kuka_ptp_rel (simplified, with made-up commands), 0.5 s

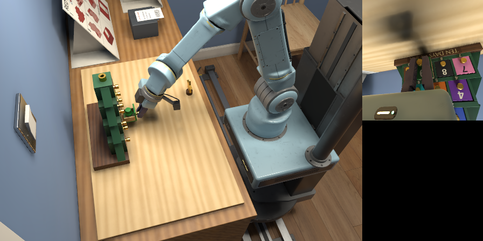R joints -5 16 -14 128 33 12 -42, 514 -47 866, 47 -1 -88, 4 100 1, 11. Torso joints 381. Camera 552 618 1678, -16 -59 -79, -97 25 0

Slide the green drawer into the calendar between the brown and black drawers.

PTP_REL {A1 1.19, A2 0.48, A3 1.23, A4 -0.60, A5 0.86, A6 0.13, A7 -0.72}
GRIP(0.0)
